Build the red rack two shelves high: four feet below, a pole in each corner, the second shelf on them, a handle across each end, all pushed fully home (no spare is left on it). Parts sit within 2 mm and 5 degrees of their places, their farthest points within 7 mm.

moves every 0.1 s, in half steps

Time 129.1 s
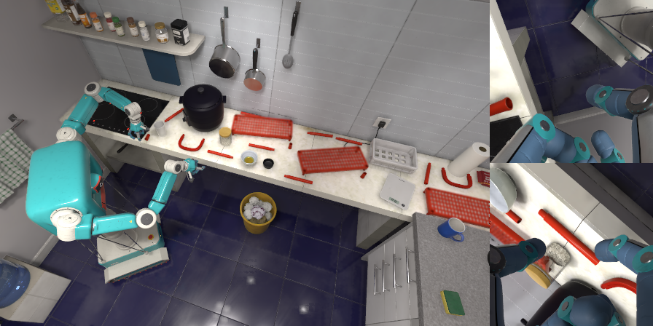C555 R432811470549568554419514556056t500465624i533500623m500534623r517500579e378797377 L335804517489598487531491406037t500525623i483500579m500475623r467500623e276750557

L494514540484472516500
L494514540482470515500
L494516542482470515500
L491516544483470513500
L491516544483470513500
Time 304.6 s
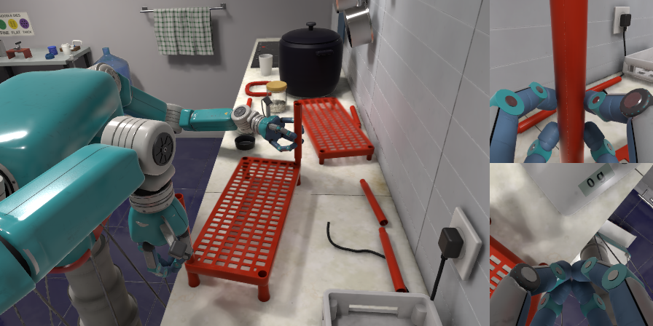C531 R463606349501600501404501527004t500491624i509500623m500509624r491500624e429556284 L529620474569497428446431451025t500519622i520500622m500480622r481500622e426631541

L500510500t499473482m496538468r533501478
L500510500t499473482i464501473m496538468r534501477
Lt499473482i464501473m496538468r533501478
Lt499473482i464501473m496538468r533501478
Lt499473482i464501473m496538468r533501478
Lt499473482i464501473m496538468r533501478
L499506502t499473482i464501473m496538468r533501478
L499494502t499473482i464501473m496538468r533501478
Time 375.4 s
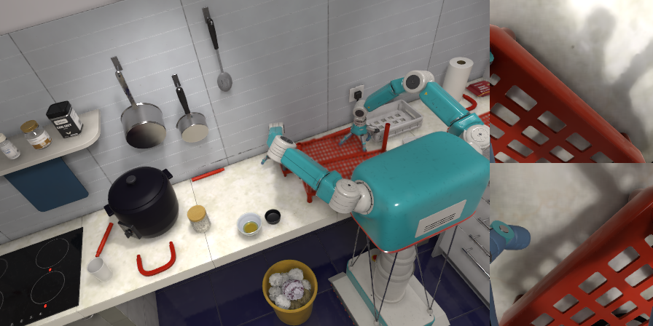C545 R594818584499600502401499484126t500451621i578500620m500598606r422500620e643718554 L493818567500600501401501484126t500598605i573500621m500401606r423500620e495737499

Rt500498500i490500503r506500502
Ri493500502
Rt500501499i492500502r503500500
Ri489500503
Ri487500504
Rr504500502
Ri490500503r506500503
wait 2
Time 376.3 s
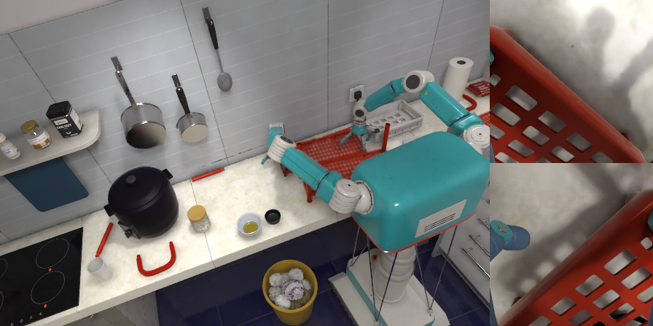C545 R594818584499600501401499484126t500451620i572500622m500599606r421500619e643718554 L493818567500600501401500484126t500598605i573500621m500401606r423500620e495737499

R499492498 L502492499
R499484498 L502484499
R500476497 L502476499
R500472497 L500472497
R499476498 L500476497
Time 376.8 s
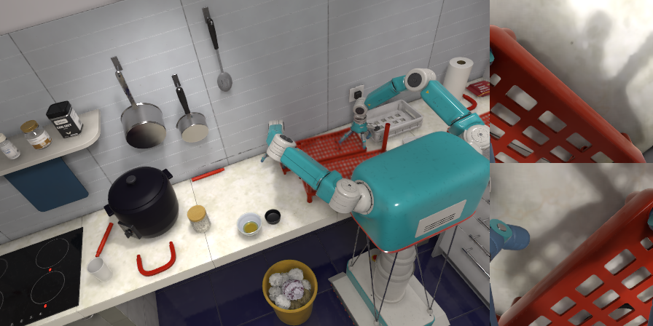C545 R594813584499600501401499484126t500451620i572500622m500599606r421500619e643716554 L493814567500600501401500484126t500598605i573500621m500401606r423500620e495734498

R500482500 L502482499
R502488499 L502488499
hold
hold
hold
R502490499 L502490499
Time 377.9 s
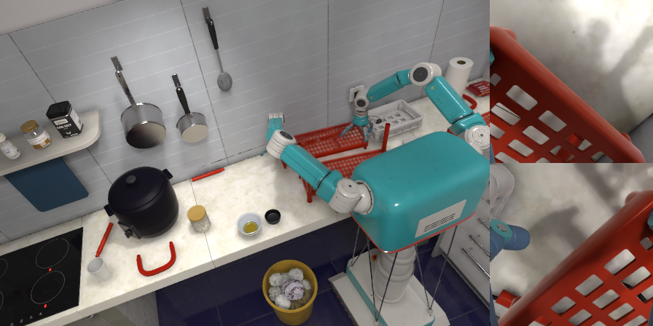C545 R595801584499600501401499484126t500451620i572500622m500598606r421500619e648708552 L494802567500600501401500484126t500598605i573500621m500401606r423500620e495727497

R518416504t500500501m500499500 L519416506500502500500
R521412505t500499501 L522412506m500501501
R522410504500502500500 L522410506
R522410504t500498501m500502499e538468488 L523408508498502501500
R522410506m500504497e540478494 L523408508m500502502
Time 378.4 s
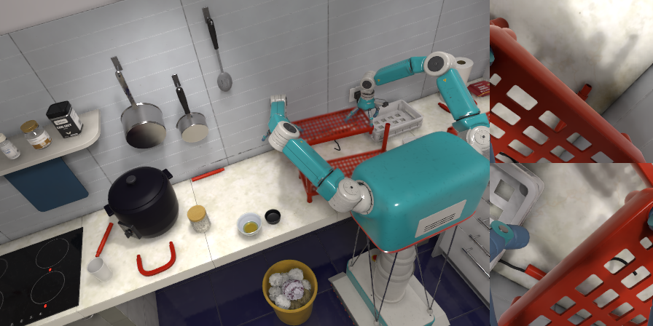C545 R601778585498600501401498485126t500450621i572500622m500597607r421500619e658697548 L500778569500600501401500485126t500598605i573500622m500401606r423500620e500717497

R523410508t500498501m500504497 L523408508
R522410506 L522410506m500503502
R521412502 L521412505500502500500
R523416498502502499500 L523414501
R526424491 L525422494
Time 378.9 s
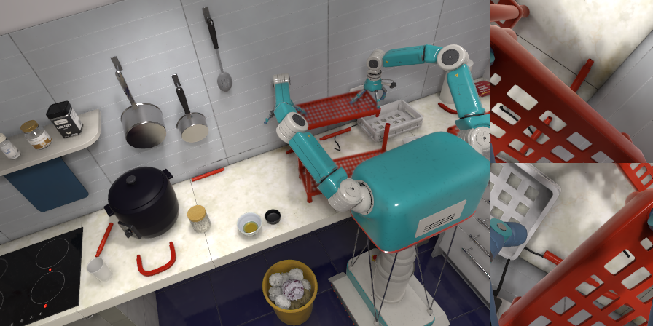C545 R607754587499600501401499485126t500448622i572500622m500600605r421500619e665690543 L506755571501600500401501486126t500598605i573500622m500403608r422500620e508710499

R528436477 L528438480
R529450462 L529452465e496454466
R532466445 L530466446m500498498
R536480433500502500500 L534480434m500496497
R537490424e559480470 L537492424498502501500
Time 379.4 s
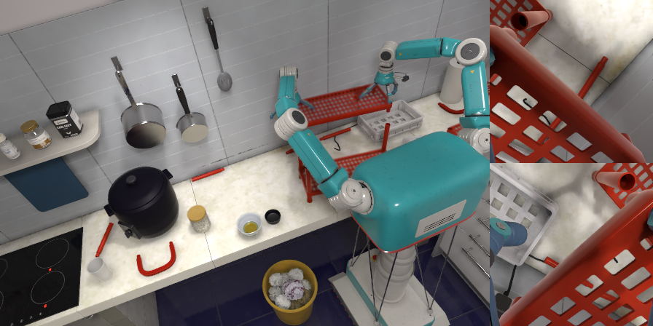C545 R616743575499600501401499486126t500448622i572500622m500600605r421500619e677681535 L514743561500600501401500486126t500598605i573500622m500402606r422500620e505698488

R538494419e565488473 L536496420m500496496
R534498417 L535500418m500501500
R529502417 L529502417
R518508416 L518508418
R508514418 L507516421
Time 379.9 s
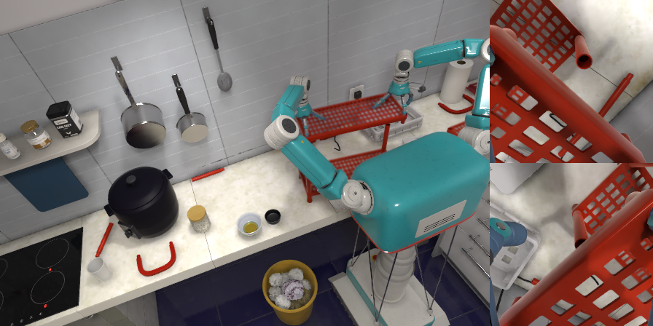C545 R624745553499600501401499486126t500448622i571500622m500600605r421500619e691678527 L522744539499600501401500487126t500598605i572500622m500402606r422500620e496691470

R496520426500502500500 L496522426497502500500m500497497
R489524434 L489526434
R488526445 L487526448
R488526459 L489524461m500500499
R493520476 L493520476m500501501
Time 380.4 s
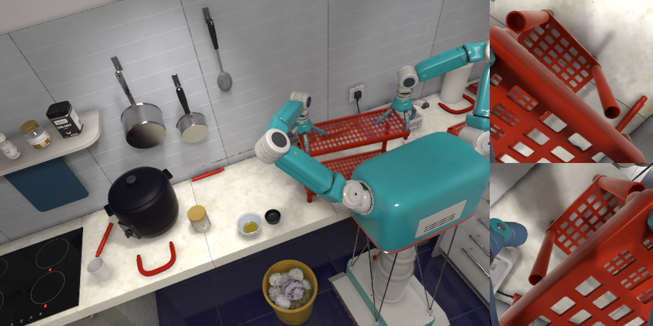C545 R621752536499600501401499487126t500448622i572500622m500600605r421500619e689675523 L519752523499600501401499487126t500598605i572500622m500400604r422500620e488694457

R495512486 L498514487
R498506494 L500506493
R500500497
hold
hold
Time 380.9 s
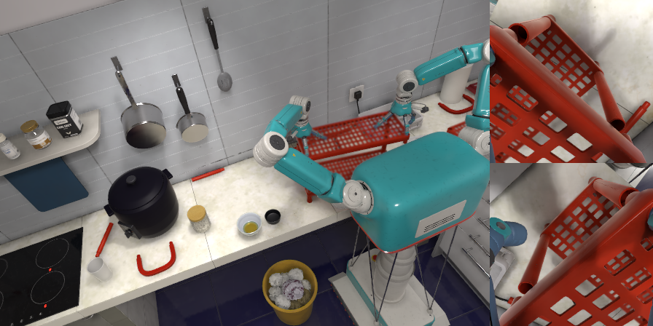C545 R621754534499600501401499487126t500448622i572500622m500600605r421500619e688675523 L518754521500600500401500487126t500598605i572500622m500401606r422500620e487695456

R500502500 L500502500
R500506500 L500506500e501498502
R500512500 L500512500e501498502
R500514497 L502514499e500502503
R500512497 L502512499e498504504
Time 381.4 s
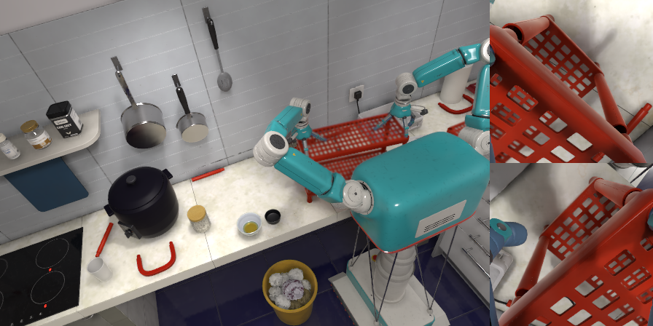C545 R621758535499600501401499487126t500448622i572500622m500600605r421500619e687675524 L518757522499600500401499488126t500598605i572500622m500401606r422500620e487695456

R500508500 L502508499e498502501
L502504499
R500500497
R500498497
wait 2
R500498500 L499498498
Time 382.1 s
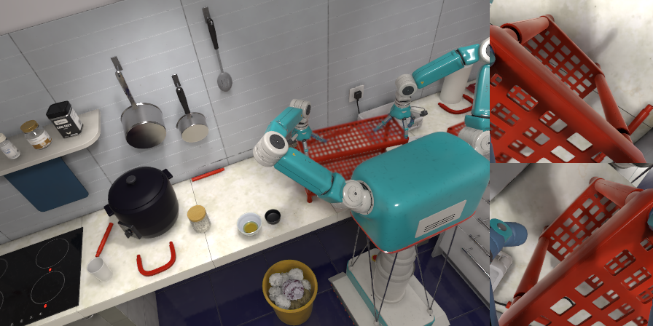C545 R621759535499600501401499487126t500448622i572500622m500600605r421500619e686675524 L518759522499600500401500488126t500598605i572500622m500401606r422500620e486695457

R499500498 L499500498
R499504498 L499504498
R500506500 L500506497
R502506499 L502506499
R502508499 L502508499499502498500m500499499
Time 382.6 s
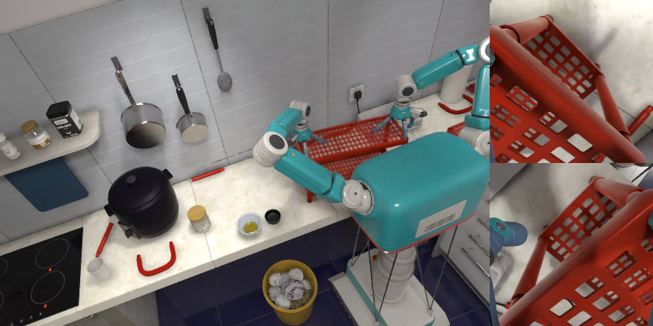C545 R620760535498600501401498487126t500448622i572500622m500600605r420500619e686675525 L518760522500600500401500488126t500598605i572500622m500401605r422500619e486696457

R502512499 L502512499
R500514500 L499514498
R500512500t500501500m500500501 L499512498498500501500r509500504
Lm500501501
Rm500498502 Li493500502
Rt500502499m500495504
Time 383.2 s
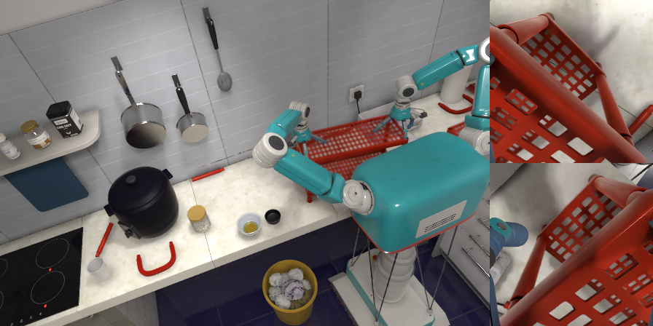C545 R620761535497600501401497487126t500449622i572500621m500601604r420500619e686675525 L518761522501600501401501488126t500598605i572500622m500399604r421500619e485696457

R502510499
R500506500 L499504498
R499504498 L499502498
R499504496 L498502497
L499502496
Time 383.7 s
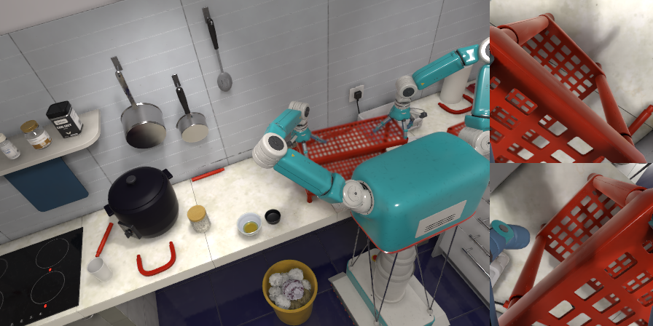C545 R620761535496600501401497487126t500451621i572500621m500599605r420500619e686675525 L518761522501600501401501488126t500598605i572500621m500400605r421500619e485696456

R504504495 L503502493
R507504495 L504500495
R508504497 L506498498
R509504499 L507498500
R510504503 L507500503
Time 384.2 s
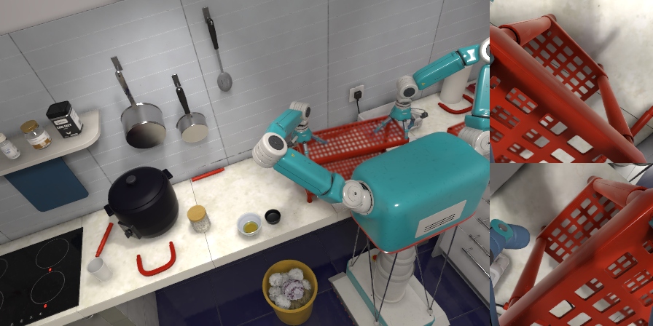C545 R621761534497600501401497487126t500451621i572500621m500599606r420500619e687676525 L519761521501600500401501488126t500598605i572500621m500400605r421500619e486696457

R506502505 L506500505
R503504508 L503498508
R499504508 L499498508
R496502508 L493500507
R491502504 L489500505
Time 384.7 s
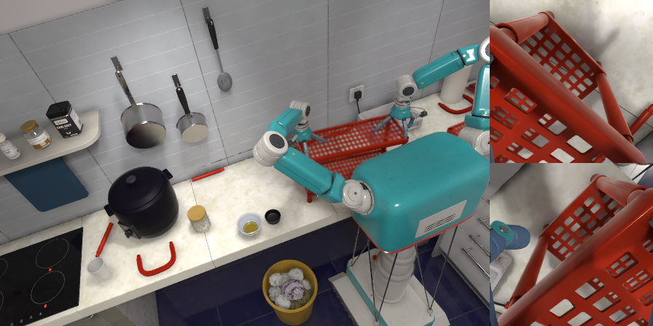C545 R621761536497600500401497487126t500451621i572500621m500599606r421500619e687676526 L519761523501600500401501488126t500598605i573500621m500400605r422500619e486696458

R490502500 L489500498
R491502494 L490500493
R493502490 L493500490
R496504488 L496500488
R502504486 L501498487
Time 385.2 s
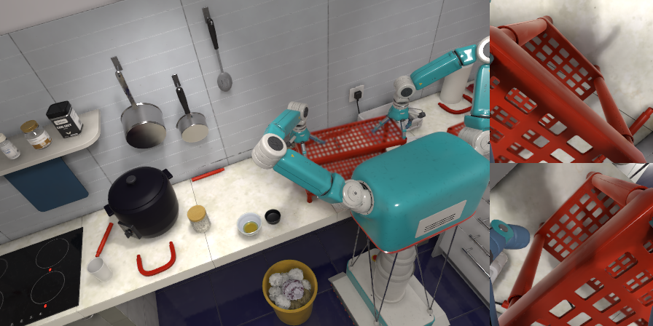C545 R619761535497600501401497487126t500451621i572500621m500599606r421500619e685675525 L517761521501600500401501488126t500598605i572500621m500400605r422500619e485697456

R508504487502502496500 L506498488
R511502492 L510498493
R512498496 L512498496
R513498501 L513496501m500500499
R512498503 L512496503
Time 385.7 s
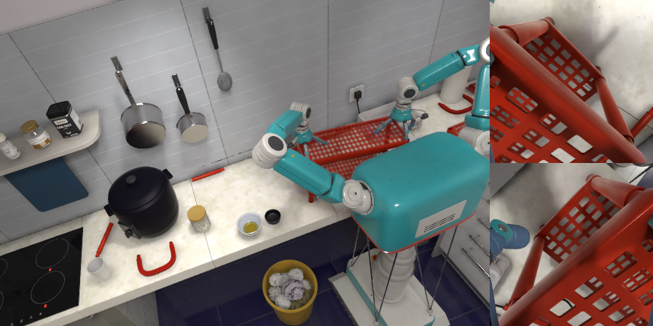C545 R621761533497600501401498487126t500451621i572500622m500598606r421500619e686675524 L519761520501600500401501488126t500598605i572500621m500400605r422500619e485696456

R507498507 L507496507
R504498509 L504498509m500498498
R500498510 L498498511
R495498511 L494496509
R492498503 L492496503m500501500
